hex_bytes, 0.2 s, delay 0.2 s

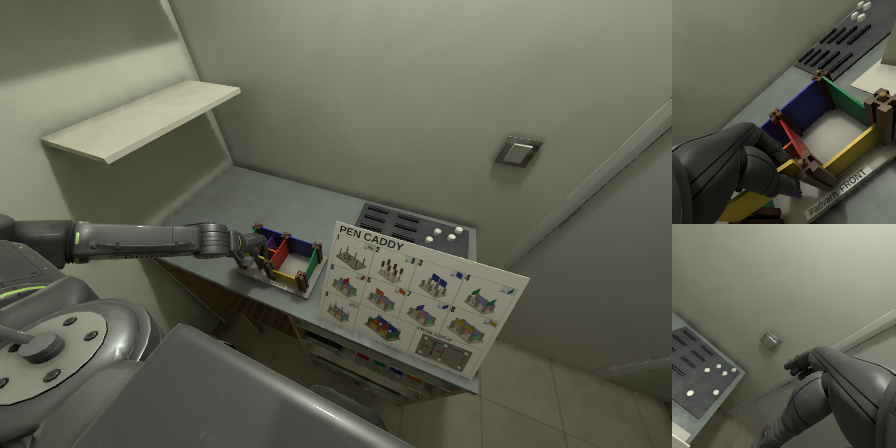R 428 113 255, 0 100 0, 39 0 92, 81, tips 13 -10 103, 18 89 104, 3 90 105, -11 90 102, -24 88 86. L -223 574 365, 2 100 -8, -37 -7 -93, 1, tips 12 -26 106, 19 -38 103, 5 -41 102, -7 -36 44, -18 -35 42. Base. Head 23 49. Camera 678, 0 75 66, 100 0 0

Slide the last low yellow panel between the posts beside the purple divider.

7FB7F47FD8008008000008008008008008008008008008008008008008008008008088057F4800800800FFF800800800800800800800800800800800800800800800800800800800800
